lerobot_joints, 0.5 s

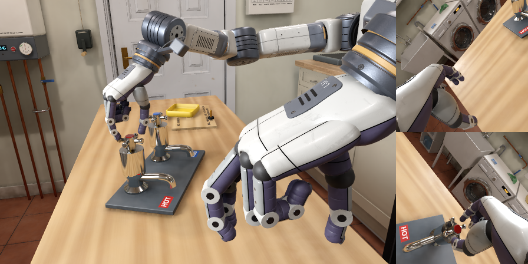R joints 84 5 -69 53 58 -68 25, 737 26 149, 0 0 -100, 93 36 0, 22, tips 15 21 124, 15 73 125, 6 44 74, -10 40 66, -22 39 60. L joints 89 73 -76 87 93 -66 -6, 589 437 192, 0 0 -100, -94 34 0, 77, tips 15 -1 124, 23 -93 125, 6 -93 125, -10 -40 66, -21 -39 59. Torso joints 689. Base. Camera 695 649 368, -16 -92 -35, -98 18 -4
{"right_j1.pos": 84.3, "right_j2.pos": 4.8, "right_j3.pos": -69.4, "right_j4.pos": 52.7, "right_j5.pos": 57.8, "right_j6.pos": -68.3, "right_j7.pos": 25.3, "right_grip.pos": 23, "right_thumb_x.pos": 15.0, "right_thumb_y.pos": 20.9, "right_thumb_z.pos": 124.4, "right_index_x.pos": 15.3, "right_index_y.pos": 72.9, "right_index_z.pos": 125.4, "right_middle_x.pos": 6.2, "right_middle_y.pos": 43.6, "right_middle_z.pos": 73.9, "right_ring_x.pos": -9.9, "right_ring_y.pos": 40.4, "right_ring_z.pos": 66.0, "right_little_x.pos": -21.5, "right_little_y.pos": 39.4, "right_little_z.pos": 59.8, "left_j1.pos": 89.2, "left_j2.pos": 72.9, "left_j3.pos": -75.8, "left_j4.pos": 87.2, "left_j5.pos": 93.0, "left_j6.pos": -66.4, "left_j7.pos": -6.0, "left_grip.pos": 80, "left_thumb_x.pos": 15.2, "left_thumb_y.pos": -1.3, "left_thumb_z.pos": 124.4, "left_index_x.pos": 23.5, "left_index_y.pos": -93.1, "left_index_z.pos": 125.4, "left_middle_x.pos": 6.2, "left_middle_y.pos": -92.9, "left_middle_z.pos": 125.2, "left_ring_x.pos": -9.9, "left_ring_y.pos": -39.9, "left_ring_z.pos": 66.0, "left_little_x.pos": -21.5, "left_little_y.pos": -39.3, "left_little_z.pos": 59.5, "t1.pos": 688.6, "forward.pos": 0.0, "left.pos": 0.0, "turn_left.pos": 0.0}

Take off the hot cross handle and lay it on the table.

{"right_j1.pos": 82.5, "right_j2.pos": 5.1, "right_j3.pos": -69.8, "right_j4.pos": 53.2, "right_j5.pos": 56.8, "right_j6.pos": -66.9, "right_j7.pos": 25.7, "right_grip.pos": 11, "right_thumb_x.pos": 15.1, "right_thumb_y.pos": 28.3, "right_thumb_z.pos": 124.4, "right_index_x.pos": 15.4, "right_index_y.pos": 63.4, "right_index_z.pos": 125.5, "right_middle_x.pos": 6.1, "right_middle_y.pos": 43.0, "right_middle_z.pos": 74.6, "right_ring_x.pos": -10.4, "right_ring_y.pos": 40.0, "right_ring_z.pos": 65.9, "right_little_x.pos": -21.4, "right_little_y.pos": 39.4, "right_little_z.pos": 59.8, "left_j1.pos": 89.2, "left_j2.pos": 73.0, "left_j3.pos": -75.7, "left_j4.pos": 87.3, "left_j5.pos": 93.0, "left_j6.pos": -66.4, "left_j7.pos": -6.0, "left_grip.pos": 80, "left_thumb_x.pos": 15.2, "left_thumb_y.pos": -1.0, "left_thumb_z.pos": 124.4, "left_index_x.pos": 23.5, "left_index_y.pos": -93.1, "left_index_z.pos": 125.4, "left_middle_x.pos": 6.1, "left_middle_y.pos": -93.3, "left_middle_z.pos": 125.2, "left_ring_x.pos": -9.9, "left_ring_y.pos": -40.0, "left_ring_z.pos": 66.3, "left_little_x.pos": -20.9, "left_little_y.pos": -39.4, "left_little_z.pos": 58.7, "t1.pos": 688.7, "forward.pos": 0.0, "left.pos": 0.0, "turn_left.pos": 0.0}
